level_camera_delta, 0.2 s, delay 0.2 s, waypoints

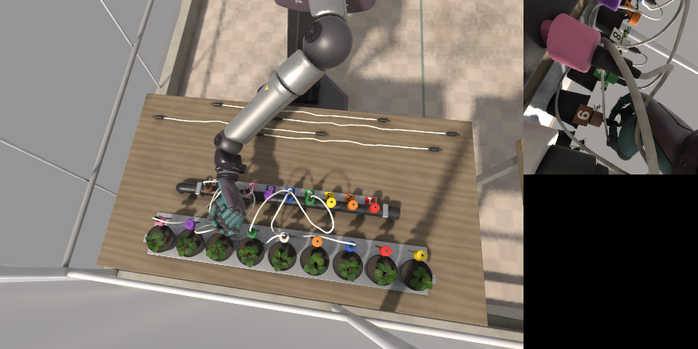R -172 780 107, -59 21 -78, 77 -14 -62, 0, tips 11 37 106, 19 56 109, 7 45 62, -10 44 55, -23 42 50. Base. Camera 909, -7 95 32, 100 7 0

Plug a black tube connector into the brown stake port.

R499508502501500498501t510527481i506474478m500500500r500500500l500500500 B500500500
